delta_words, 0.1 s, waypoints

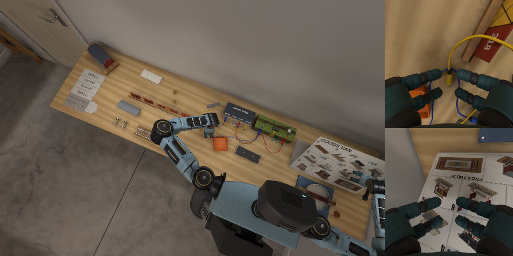R 926 1116 9, 44 88 18, -84 34 41, 21, tips 19 -19 109, 19 19 109, -19 19 109, -19 -18 109. L 103 1265 322, -4 100 3, -2 -3 100, 21, tips 19 19 109, 19 -18 109, -19 -19 109, -19 18 109. Base. Camera 1294, 1 97 25, 100 -1 0

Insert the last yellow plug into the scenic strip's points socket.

R right 1t500500500i500500500m500500500r500500500 L down 15 away 1 tipnear 1t500500500i500500500m500500500r500500500 B500500500
